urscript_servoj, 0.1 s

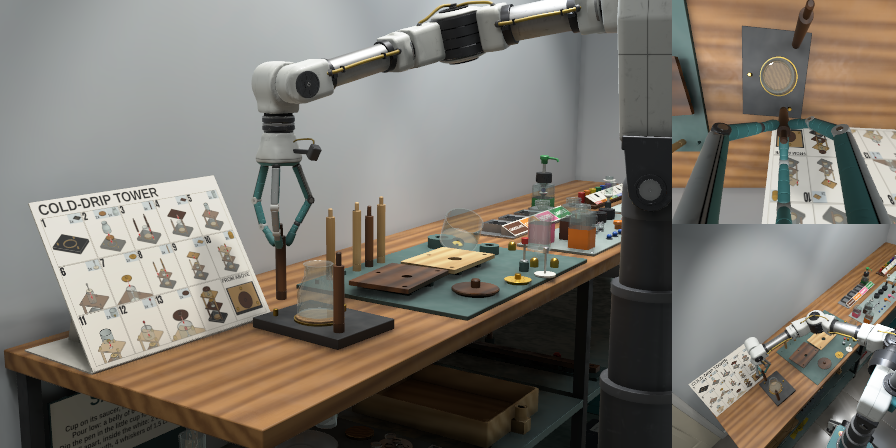R joints 81 6 -100 66 87 -76 10, 659 42 162, 0 1 -100, 64 77 1, 14, tips 0 -14 198, 12 6 199, -11 6 199. Torso joints 534. Base. Camera -185 1524 518, 43 -88 -19, -90 -44 0
servoj([1.4214, 0.1098, -1.7467, 1.1515, 1.5154, -1.3274, 0.1816])
rq_move(235)
set_thumb([0.000, -0.014, 0.198])
set_index([0.012, 0.006, 0.199])
set_middle([-0.011, 0.006, 0.199])
set_torso([0.534])
set_base([0.000, 0.000, 0.0000])

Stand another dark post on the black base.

servoj([1.4131, 0.0868, -1.7471, 1.1210, 1.5136, -1.3245, 0.1756])
rq_move(255)
set_thumb([0.000, 0.003, 0.192])
set_index([-0.011, -0.008, 0.188])
set_middle([0.011, -0.006, 0.188])
set_base([0.000, 0.000, -0.0001])
